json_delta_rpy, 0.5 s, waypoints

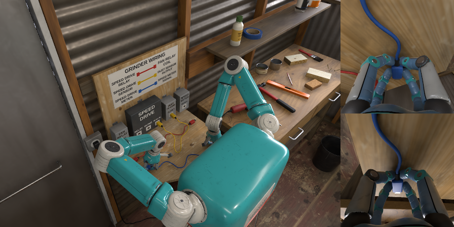R 274 -260 873, 3 -23 -97, 75 -64 17, 19, tips 0 -12 121, 13 0 122, 0 20 122, -19 0 122. L 408 107 873, 13 17 -98, -99 -7 -15, 19, tips 0 13 121, 13 0 121, 0 -20 122, -19 0 122. Base. Camera -213 553 1964, 52 -51 -68, -70 -72 -1

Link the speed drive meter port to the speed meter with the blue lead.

{"right": {"position": {"x": 23.7, "y": -3.7, "z": 41.8}, "rotation": {"roll": -0.1, "pitch": 0.1, "yaw": 3.4}, "grip": 0.03, "thumb": {"thumb_x": 0.0, "thumb_y": 9.0, "thumb_z": -5.0}, "index": {"index_x": -14.1, "index_y": 0.0, "index_z": -8.1}, "middle": {"middle_x": 0.0, "middle_y": -17.0, "middle_z": -8.0}, "ring": {"ring_x": 17.0, "ring_y": 0.0, "ring_z": -8.0}}, "left": {"position": {"x": 0.3, "y": -2.2, "z": 33.8}, "rotation": {"roll": 0.0, "pitch": 0.0, "yaw": -4.0}, "grip": 0.04, "thumb": {"thumb_x": 0.0, "thumb_y": -8.9, "thumb_z": -5.0}, "index": {"index_x": -14.0, "index_y": 0.0, "index_z": -7.0}, "middle": {"middle_x": 0.0, "middle_y": 16.0, "middle_z": -8.0}, "ring": {"ring_x": 17.0, "ring_y": 0.0, "ring_z": -8.0}}, "base": {"forward": 0.1, "left": 0.0, "turn_left": 0.0}}
